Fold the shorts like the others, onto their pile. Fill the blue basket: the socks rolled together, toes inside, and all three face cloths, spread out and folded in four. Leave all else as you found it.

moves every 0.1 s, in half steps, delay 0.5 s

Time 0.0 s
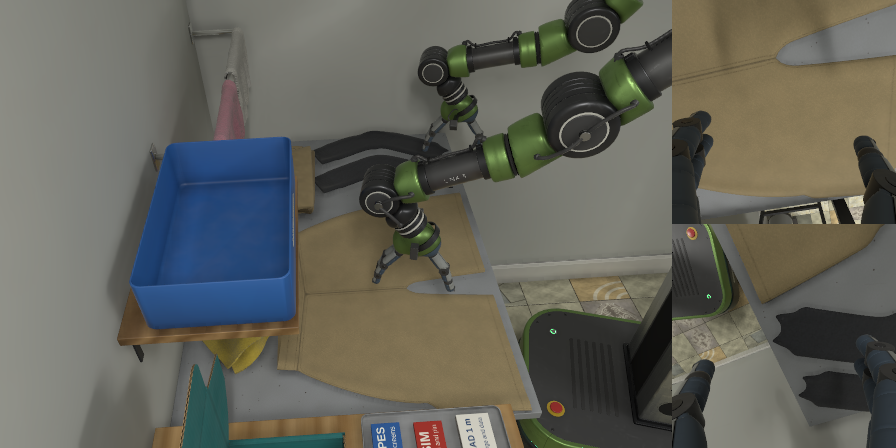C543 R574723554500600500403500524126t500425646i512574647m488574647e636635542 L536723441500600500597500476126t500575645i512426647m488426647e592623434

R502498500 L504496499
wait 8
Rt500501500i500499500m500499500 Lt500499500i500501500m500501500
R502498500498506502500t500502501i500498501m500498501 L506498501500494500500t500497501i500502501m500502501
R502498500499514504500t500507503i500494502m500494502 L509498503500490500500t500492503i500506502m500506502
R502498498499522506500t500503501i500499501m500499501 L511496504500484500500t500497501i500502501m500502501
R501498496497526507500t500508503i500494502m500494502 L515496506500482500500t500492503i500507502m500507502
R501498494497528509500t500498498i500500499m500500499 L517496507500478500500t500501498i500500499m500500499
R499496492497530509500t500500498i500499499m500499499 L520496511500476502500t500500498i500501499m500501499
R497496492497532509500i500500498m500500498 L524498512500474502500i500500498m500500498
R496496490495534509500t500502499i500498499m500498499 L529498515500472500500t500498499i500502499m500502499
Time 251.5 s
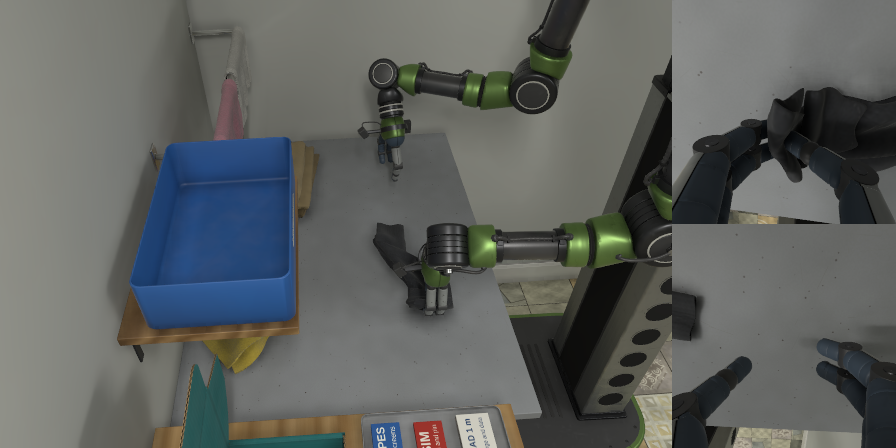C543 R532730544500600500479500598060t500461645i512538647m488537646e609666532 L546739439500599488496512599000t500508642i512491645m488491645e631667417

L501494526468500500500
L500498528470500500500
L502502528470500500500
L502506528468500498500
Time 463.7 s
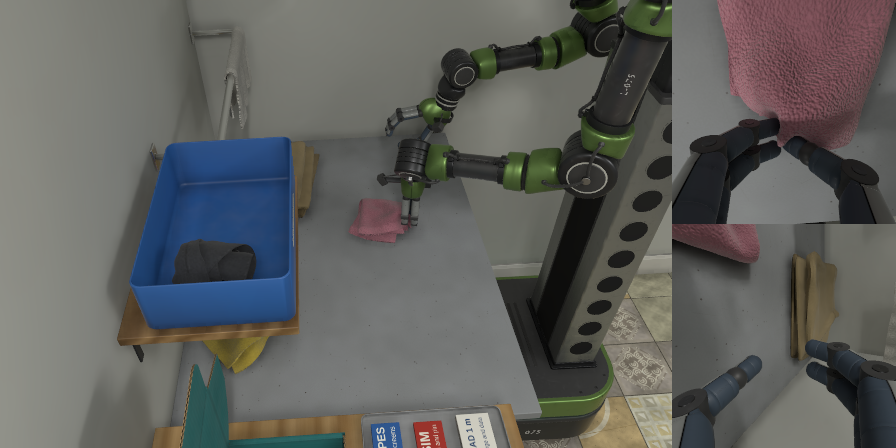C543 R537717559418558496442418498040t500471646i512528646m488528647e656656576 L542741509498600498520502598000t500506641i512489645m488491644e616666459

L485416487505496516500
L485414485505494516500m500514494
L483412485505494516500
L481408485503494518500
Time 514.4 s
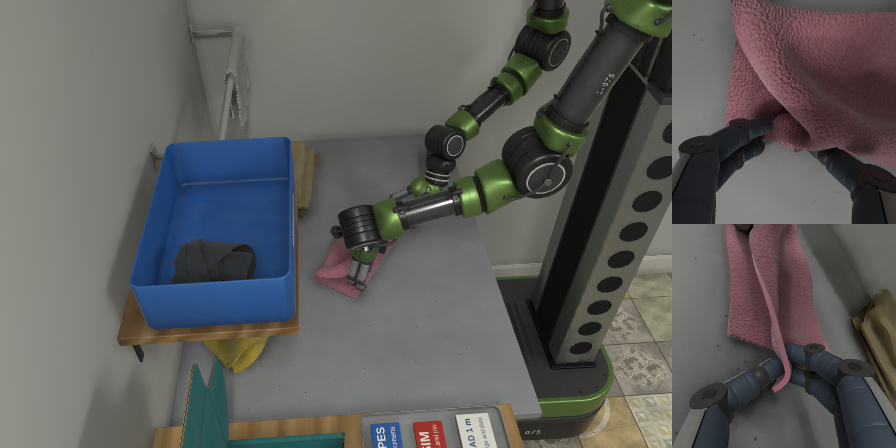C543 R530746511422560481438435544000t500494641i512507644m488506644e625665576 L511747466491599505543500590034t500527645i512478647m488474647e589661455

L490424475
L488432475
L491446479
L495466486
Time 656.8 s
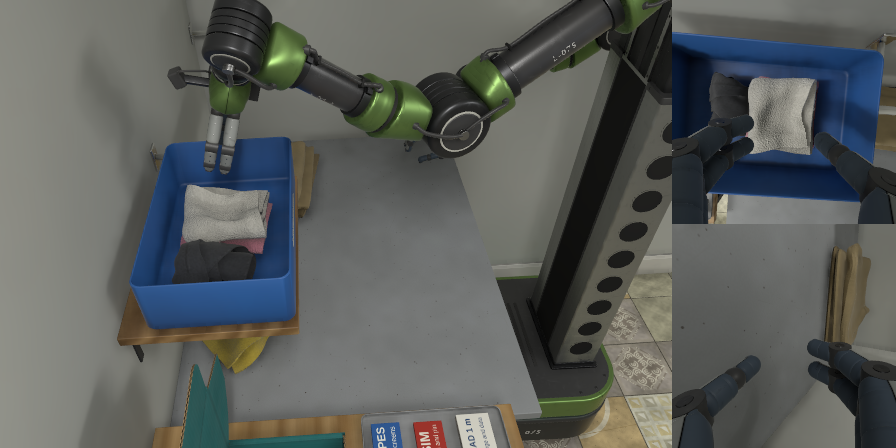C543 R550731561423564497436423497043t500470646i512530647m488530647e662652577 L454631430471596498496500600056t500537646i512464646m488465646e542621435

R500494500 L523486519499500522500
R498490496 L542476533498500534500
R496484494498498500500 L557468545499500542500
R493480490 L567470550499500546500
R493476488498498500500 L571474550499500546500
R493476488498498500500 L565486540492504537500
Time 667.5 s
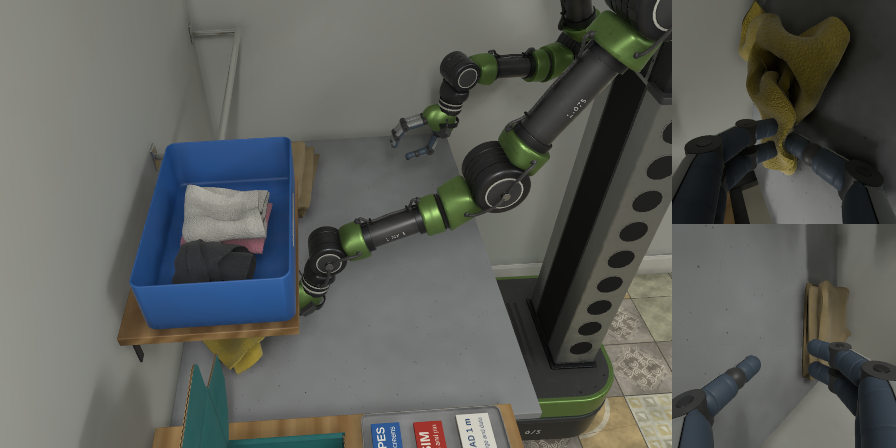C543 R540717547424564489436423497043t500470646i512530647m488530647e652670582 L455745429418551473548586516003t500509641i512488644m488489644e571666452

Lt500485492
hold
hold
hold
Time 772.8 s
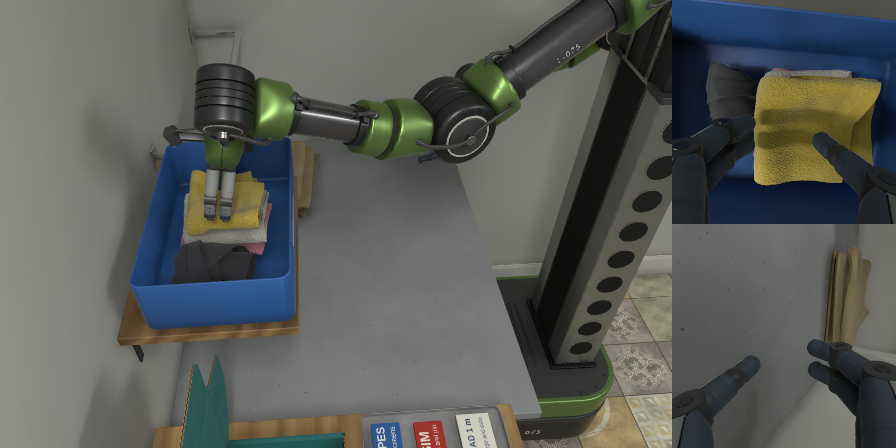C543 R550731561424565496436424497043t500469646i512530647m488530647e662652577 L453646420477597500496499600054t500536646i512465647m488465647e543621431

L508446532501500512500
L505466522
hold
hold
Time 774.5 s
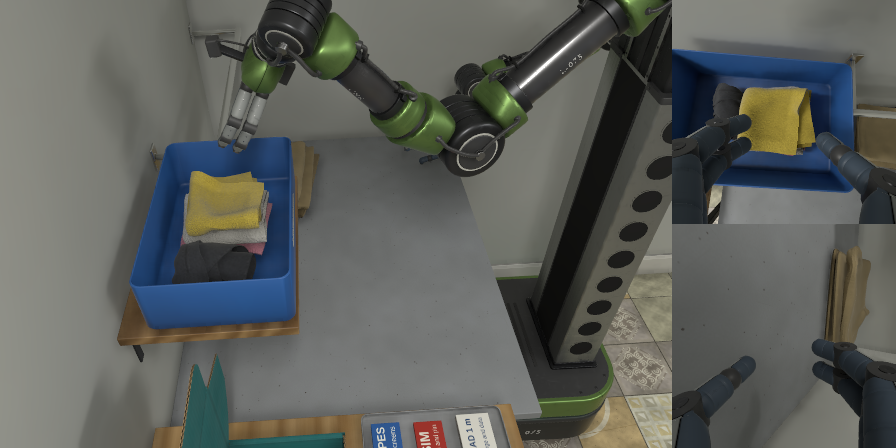C543 R550731561424565496436424497054t500464646i512535647m488535647e662652577 L463622436446584497496500600061t500540646i512461647m488462647e554638438

Rt500498500i500503500m500503500 L537508514479512511500t500502500i500498500m500498500
L539512516479514513500t500501500
Rt500498500i500503500m500503500 L539512516479514513500t500501500
Rt500498500i500502500m500502500 L539514516479514511500t500501500
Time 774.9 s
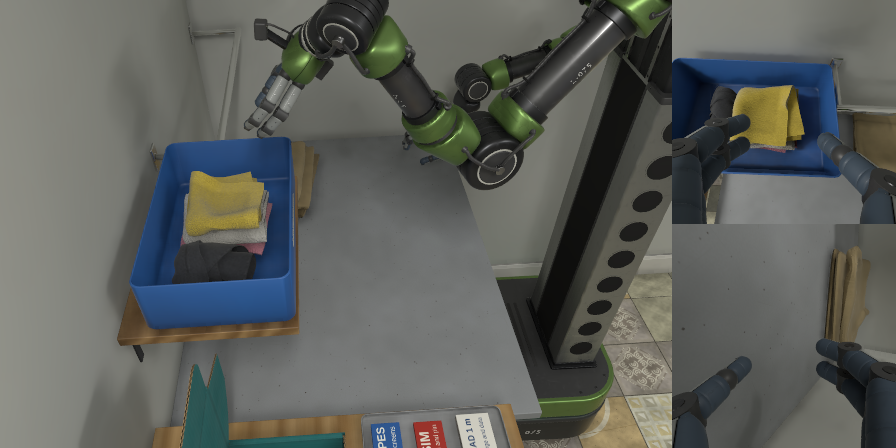C543 R550731561424564496436424497061t500460646i512538647m488538647e662652577 L471622441435576495500507600063t500541646i512461647m488461647e561645442

Rt500497500i500502500m500502500 L539516514479512511500i500499500m500499500
L539518512479512511500
Rt500497500i500502500m500502500 L539518512477512513500t500501500i500499500m500498500
Rt500498500i500502500m500502500 L541520512477514513500
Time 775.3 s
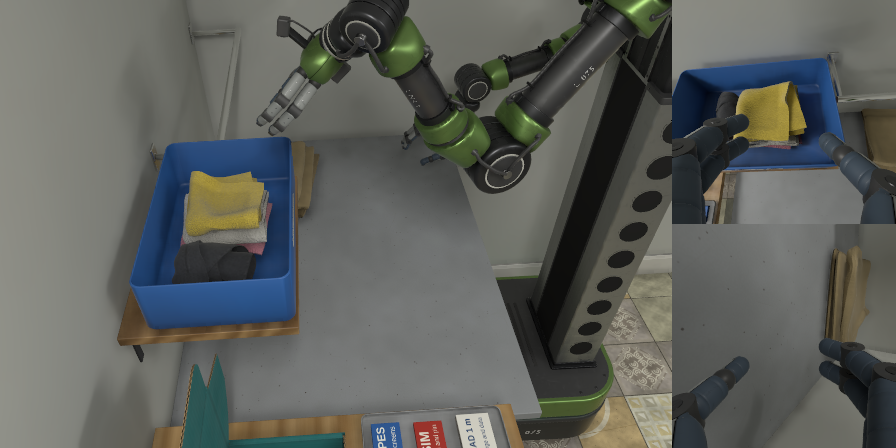C543 R550731561424565496436424497065t500458646i512541647m488541647e662652577 L477623443429570491506519598065t500542646i512459647m488459647e567649445

Rt500498500i500503500m500503500 L541520512477514513500t500502500i500499500
L541522510479514513500t500501500
Rt500498500i500503500m500503500 L539522510479512511500t500501500i500498500m500499500
L539522508479512511500t500501500
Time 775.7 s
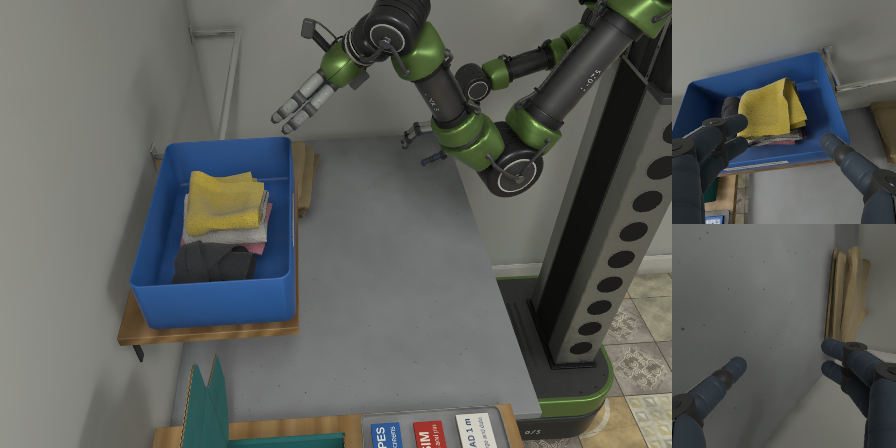C543 R550731561424565496436424497070t500456646i512543647m488543647e662652577 L482626445424564488511531595067t500542646i512459647m488459647e574654447

Rt500497500i500502500m500502500 L538522506479512511500m500499500
Rt500498500i500502500m500502500 L540524506479512513500
L540526504479512511500t500501500i500499500m500499500
L542530503478512507500
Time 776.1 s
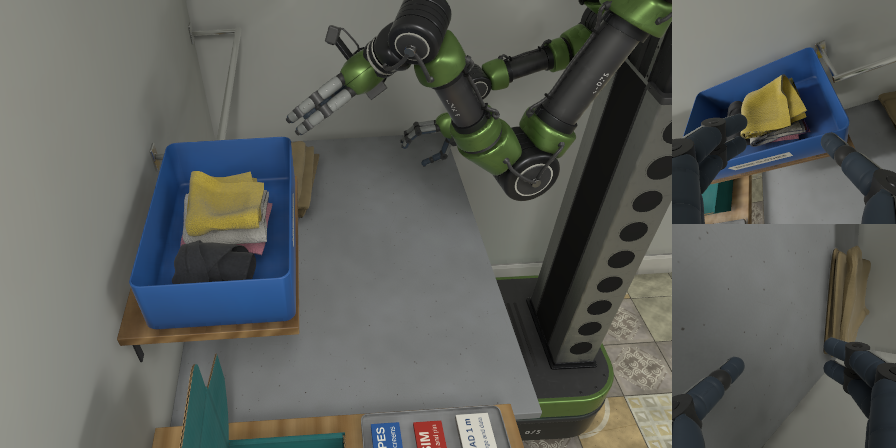C543 R550731561424565496436424497074t500454646i512545647m488545647e662652577 L488629447418556486515543589069t500544646i512458647m488457647e584659450

L542534501476512501500t500501500m500499500
L542538501476512499500
L542540499476512497500t500501500i500499500m500499500
L544546497476512495500
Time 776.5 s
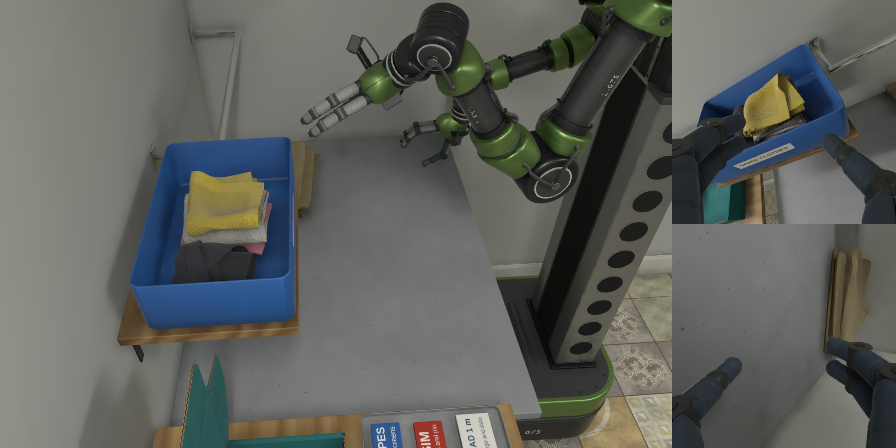C543 R550731561424565496436424497079t500451646i512547647m488547647e662652577 L494633448414549486518555582071t500544646i512457647m488457647e594662453

L548554497476512495500
L550560497476512493500
L550564497476514495500t500501500i500499500m500498500
L548568495476512495500
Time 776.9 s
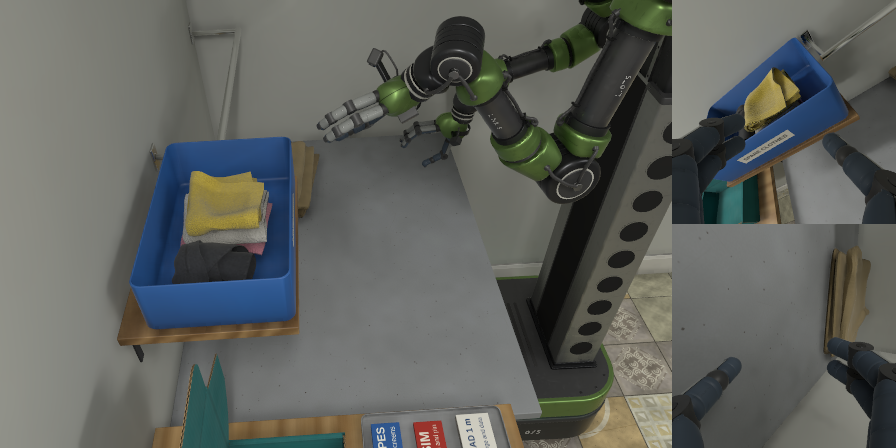C543 R550731561424564496436424497080t500451646i512548647m488548647e662652577 L501638448412546486522565573072t500545646i512456647m488456647e604665455

L548572495474512496500t500501500i500498500
L548572495474512496500
L550574495476512493500t500501500
L548572495476512493500
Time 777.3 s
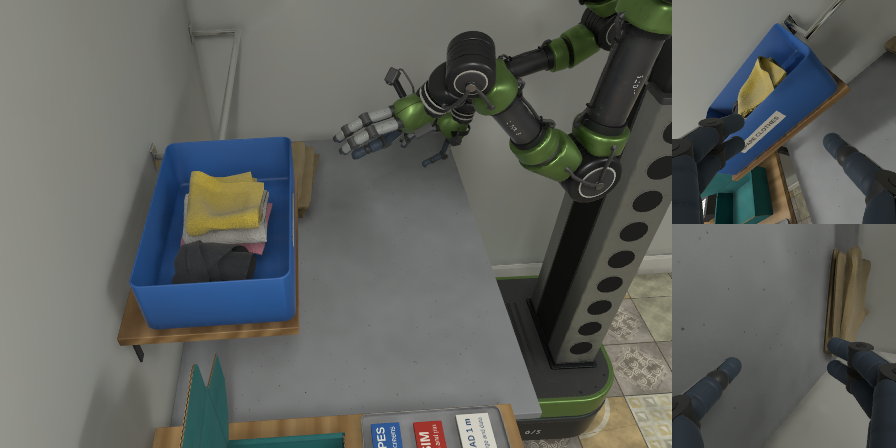C543 R550731561424565496436424497080t500451646i512548647m488548647e662652577 L508647447412546485528574561073t500546646i512456647m488456647e617666458

L546572493476512495500t500501500m500499500
L544570493476512495500
L544572493476512495500t500501500i500499500
L548582493472514494500t500501500m500499500
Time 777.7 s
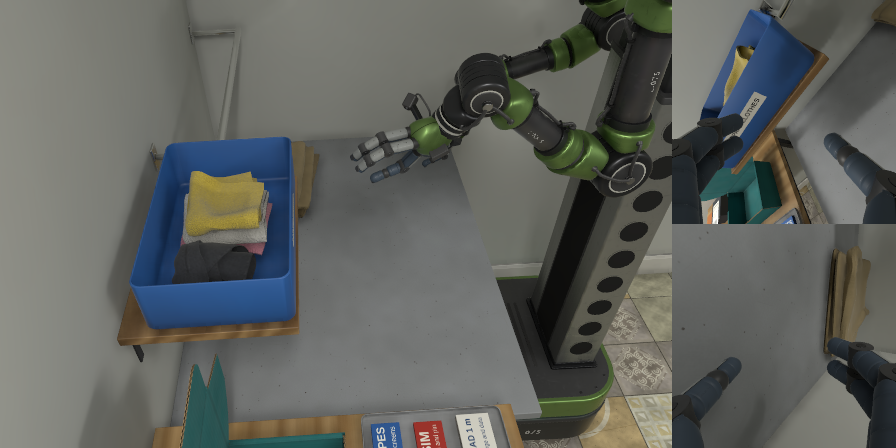C543 R550731561424564496436424497080t500451646i512548647m488548647e662652577 L515659447412546485534581548075t500546646i512454647m488454647e631665461

L552590493468516494500t500502500i500498500m500498500
L546580493468516494500
L536562496470516494500
L522536497
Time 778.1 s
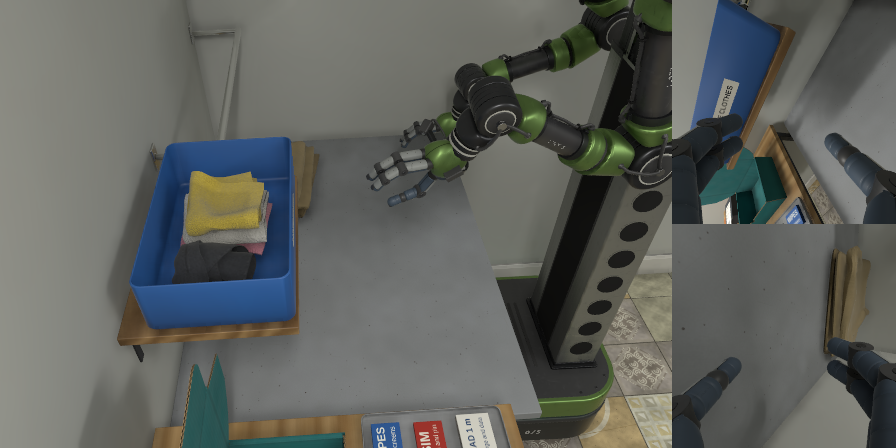C543 R551731561424564496436424497080t500451646i512548647m488548647e662652577 L523670445413546485539585534076t500547646i512454647m488454647e644662463

L510518499
L502506500496502498500
L500502500
hold
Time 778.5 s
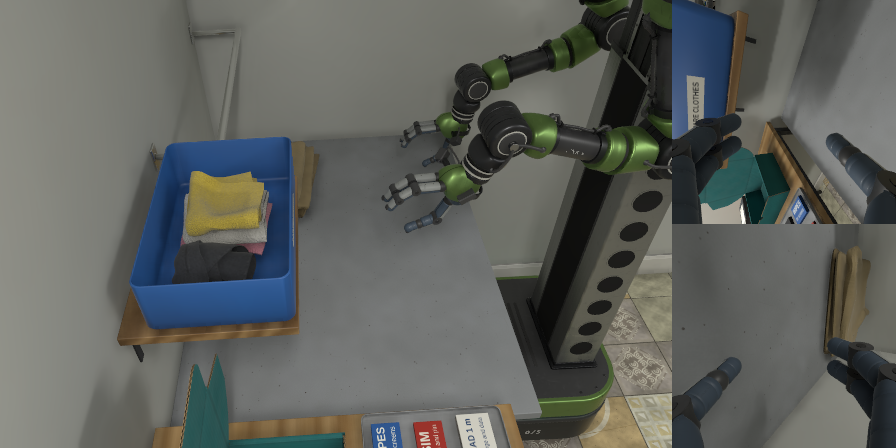C543 R551731561424564496436424497080t500451646i512548647m488548647e662652577 L530684444413546484544588516079t500549646i512452647m488452647e655658464

hold
hold
hold
R500500502 L498500498
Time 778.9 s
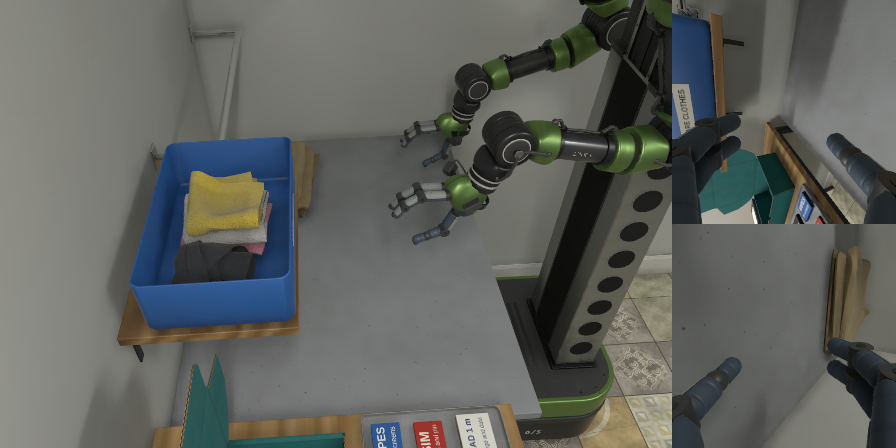C543 R551731561424564496436424497080t500451646i512548647m488548647e662652577 L532687444413547485546588508080t500549646i512452647m488452647e657657464

R498500502
hold
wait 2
L500500500
hold
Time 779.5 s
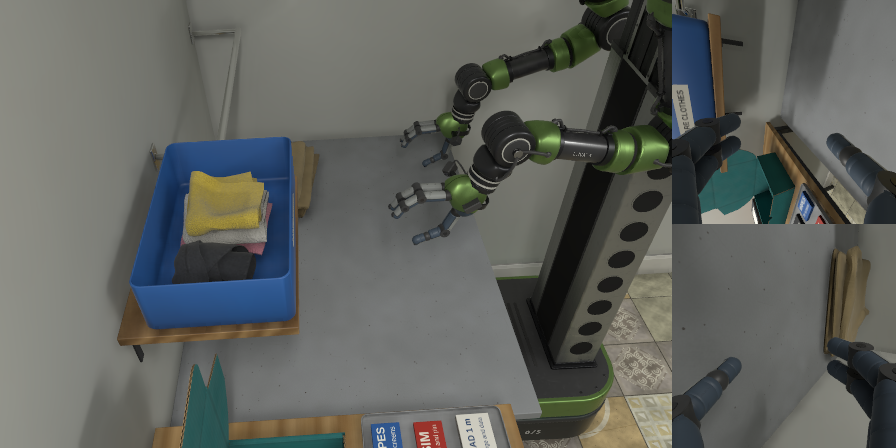C543 R551731561424564496436424497080t500451646i512548647m488548647e662652576 L532687444413547485546588508080t500549646i512452647m488452647e656658464

hold
hold
hold
hold
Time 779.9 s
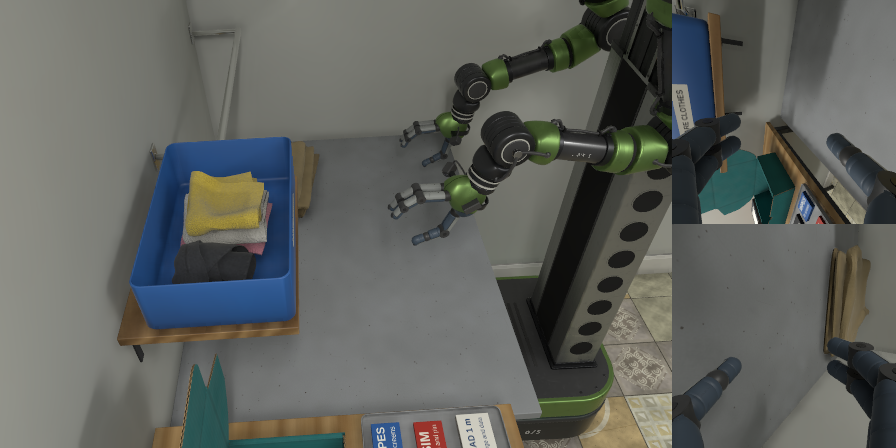C543 R550731561424564496436424497080t500451646i512548647m488548647e662653576 L532687444413547485546588508080t500549646i512452647m488452647e656658464

hold
hold
hold
hold
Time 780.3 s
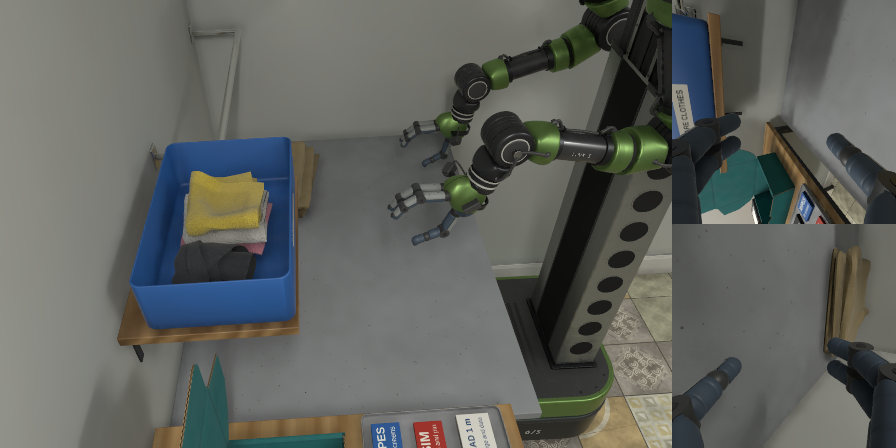C543 R550731561424564496436424497080t500451646i512548647m488548647e662653576 L532687444413547485546588508080t500549646i512452647m488452647e656658464

hold
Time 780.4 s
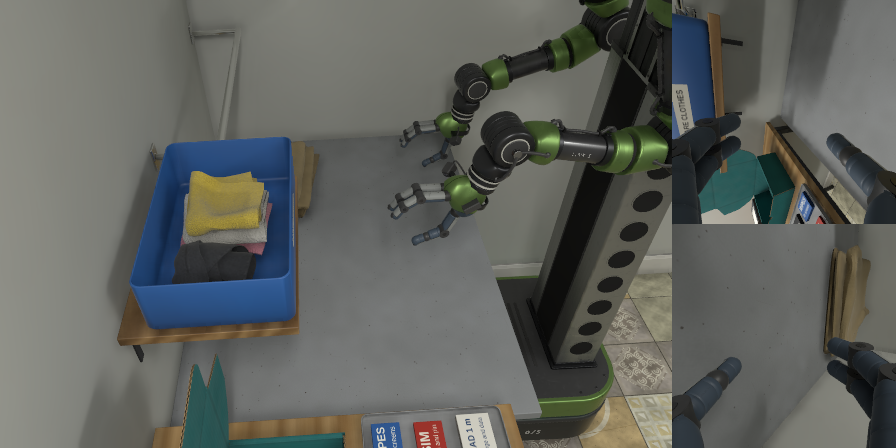C543 R550731561424564496436424497080t500451646i512548647m488548647e662653576 L532687444413547485546588508080t500549646i512452647m488452647e656658464

hold
hold
hold
hold
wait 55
done
